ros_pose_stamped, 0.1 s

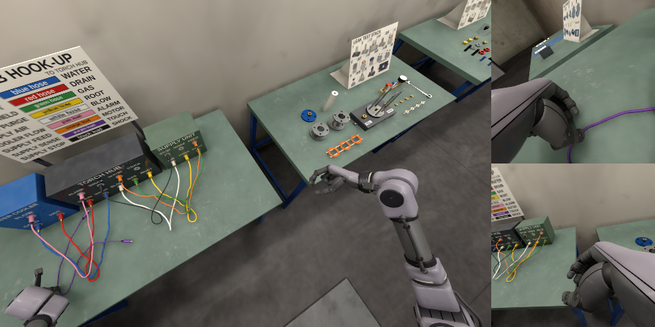R 421 -242 279, -29 63 -72, 95 27 -15, 23, tips 15 28 125, 22 66 125, 5 66 125, -11 40 66, -27 38 59. L 77 773 17, 12 9 -99, 40 -91 -3, 24, tips 15 -26 124, 22 -66 125, 5 -65 125, -11 -40 66, -27 -37 60. Base. Head 0 64. Camera 222 0 874, 44 0 -90, 0 -100 0
right_pose: {position: {x: 0.4212, y: -0.2419, z: 0.2790}, orientation: {x: -0.580, y: -0.722, z: -0.169, w: 0.336}}
right_gripper: {position: 0.0230}
right_thumb: {thumb_x: 0.0150, thumb_y: 0.0277, thumb_z: 0.1246}
right_index: {index_x: 0.0221, index_y: 0.0655, index_z: 0.1252}
right_middle: {middle_x: 0.0050, middle_y: 0.0659, middle_z: 0.1254}
right_ring: {ring_x: -0.0113, ring_y: 0.0398, ring_z: 0.0655}
right_little: {little_x: -0.0271, little_y: 0.0377, little_z: 0.0592}
left_pose: {position: {x: 0.0771, y: 0.7732, z: 0.0168}, orientation: {x: -0.976, y: -0.205, z: -0.066, w: 0.031}}
left_gripper: {position: 0.0243}
left_thumb: {thumb_x: 0.0149, thumb_y: -0.0264, thumb_z: 0.1244}
left_index: {index_x: 0.0222, index_y: -0.0661, index_z: 0.1248}
left_middle: {middle_x: 0.0050, middle_y: -0.0655, middle_z: 0.1254}
left_ring: {ring_x: -0.0113, ring_y: -0.0400, ring_z: 0.0663}
left_little: {little_x: -0.0270, little_y: -0.0374, little_z: 0.0599}
base: {forward: 0.0000, left: 0.0000, turn_left: 0.000}
head: {pan: 0.000, tilt: 1.116}

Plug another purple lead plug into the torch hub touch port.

right_pose: {position: {x: 0.4214, y: -0.2420, z: 0.2791}, orientation: {x: -0.580, y: -0.722, z: -0.169, w: 0.336}}
right_gripper: {position: 0.0232}
right_thumb: {thumb_x: 0.0151, thumb_y: 0.0278, thumb_z: 0.1246}
right_index: {index_x: 0.0222, index_y: 0.0654, index_z: 0.1252}
right_middle: {middle_x: 0.0050, middle_y: 0.0660, middle_z: 0.1250}
right_ring: {ring_x: -0.0115, ring_y: 0.0397, ring_z: 0.0656}
right_little: {little_x: -0.0274, little_y: 0.0377, little_z: 0.0588}
left_pose: {position: {x: 0.0791, y: 0.7722, z: 0.0338}, orientation: {x: -0.976, y: -0.205, z: -0.066, w: 0.031}}
left_gripper: {position: 0.0248}
left_thumb: {thumb_x: 0.0149, thumb_y: -0.0264, thumb_z: 0.1252}
left_index: {index_x: 0.0227, index_y: -0.0661, index_z: 0.1248}
left_middle: {middle_x: 0.0050, middle_y: -0.0654, middle_z: 0.1254}
left_ring: {ring_x: -0.0115, ring_y: -0.0400, ring_z: 0.0665}
left_little: {little_x: -0.0273, little_y: -0.0373, little_z: 0.0600}
base: {forward: 0.0001, left: -0.0001, turn_left: -0.001}
head: {pan: 0.001, tilt: 1.116}
